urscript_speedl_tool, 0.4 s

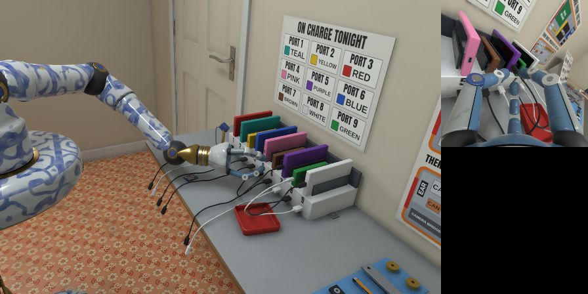R 133 479 807, 99 -1 -15, -15 -1 -99, 20, tips 0 -18 146, 16 9 147, -16 9 146. Base. Camera 1367, 2 47 88, 100 -4 0

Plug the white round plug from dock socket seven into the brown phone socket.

speedl(in_tool([0.110, 0.005, -0.039, 0.00, 0.00, 0.00]), a=5)
rq_move(209)
set_thumb([0.000, 0.000, 0.000])
set_index([0.000, 0.000, 0.000])
set_middle([0.000, 0.000, 0.000])
set_base([0.000, 0.000, 0.000])
